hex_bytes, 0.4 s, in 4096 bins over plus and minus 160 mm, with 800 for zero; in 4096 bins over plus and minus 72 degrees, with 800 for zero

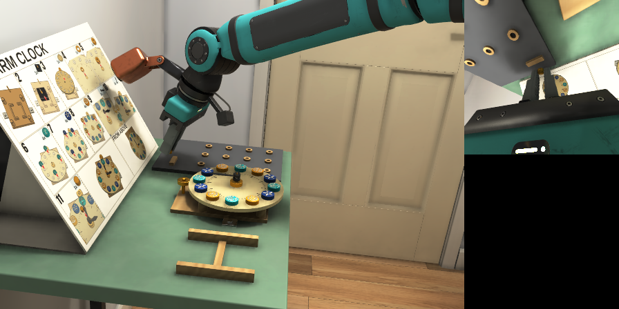R -105 393 958, -38 91 15, -37 0 -93, 11. Camera 439, 2 39 92, 100 -6 0

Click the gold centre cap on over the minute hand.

B7E9FD50E800800800F12
